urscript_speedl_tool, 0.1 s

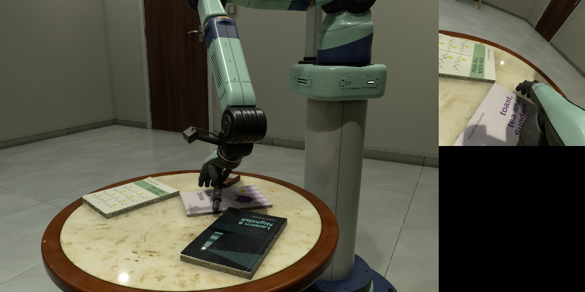R -31 343 828, -18 98 -2, -23 -2 97, 96, tips 16 -28 114, 23 121 115, 5 123 115, -11 122 112, -28 111 98. Camera 829, 0 25 97, 100 2 0

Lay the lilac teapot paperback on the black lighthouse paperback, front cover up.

speedl(in_tool([-0.136, -0.012, -0.068, 0.00, 0.00, 0.00]), a=5)
rq_move(0)
set_thumb([-0.005, -0.012, -0.008])
set_index([0.000, 0.000, 0.000])
set_middle([-0.001, 0.013, -0.009])
set_ring([0.000, 0.000, 0.000])
set_little([0.000, 0.000, 0.000])
